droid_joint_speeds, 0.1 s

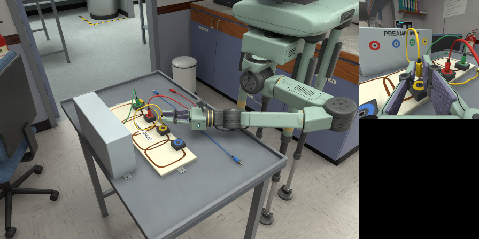R joints -89 93 100 147 39 -16 57, 662 -91 922, 72 -69 1, -69 -72 0, 12. Torso joints 544. Base. Camera 1191 581 1531, -54 -61 -59, -74 67 -2

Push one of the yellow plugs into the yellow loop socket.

[0.00, -0.09, 0.11, -0.01, 0.09, 0.00, 0.05, 1.00, 0.000, 0.000, 0.000, 0.00]
